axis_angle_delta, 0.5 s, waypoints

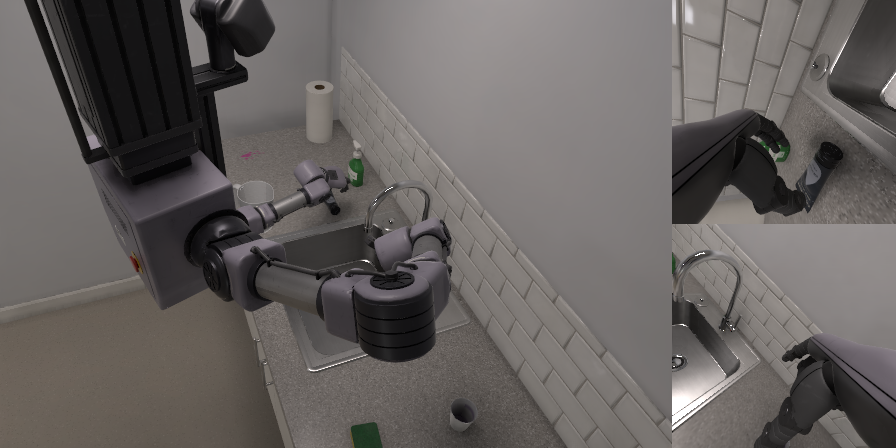R 399 -332 360, 0 0 -100, 100 0 0, 72, tips 15 -12 123, 26 105 125, 5 44 74, -11 40 66, -27 37 60. L 639 301 101, 20 53 -83, -95 31 -4, 63, tips 15 -8 124, 24 -85 126, 5 -86 125, -11 -40 66, -27 -38 60. Base. Camera -198 -780 1221, 46 57 -68, 80 -60 3

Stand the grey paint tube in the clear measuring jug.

right position: 0.0 0.0 0.0; gripper: 7.1; thumb: 0.0 0.0 0.0; index: 0.0 -0.1 0.0; middle: 0.0 0.1 0.1; ring: 0.0 0.1 0.0; little: 0.0 0.0 0.0
left position: 1.2 0.5 -6.1; rotation: -0.23 -0.95 0.22 4.1; gripper: 3.6; thumb: 0.1 -1.3 -0.1; index: -0.1 0.8 -0.1; middle: 0.0 0.8 -0.1; ring: 0.0 0.0 0.0; little: 0.0 0.1 0.0
base: 0.0 0.0 0.0
